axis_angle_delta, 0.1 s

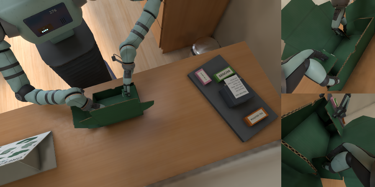R 535 -16 48, 27 -15 -95, 55 84 2, 0, tips 13 34 104, 18 44 105, 1 42 104. L 477 172 82, 13 -8 -99, -85 50 -15, 66, tips 14 -10 105, 18 -86 104, 2 -92 102. Base. Camera 842 67 983, -31 15 -94, 51 86 -3

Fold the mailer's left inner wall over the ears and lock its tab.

right position: 0.1 0.1 -0.4; rotation: 0.11 0.98 0.14 0.6; thumb: 0.8 2.8 -1.5; index: -0.2 -1.6 -0.8; middle: 0.3 -0.9 -0.5
left position: 0.1 -0.1 -1.1; rotation: 0.30 0.95 0.05 2.6; gripper: 5.0; thumb: 0.4 -2.9 -0.7; index: 0.1 0.4 0.1; middle: 0.1 0.8 0.2
base: 0.0 0.0 0.0
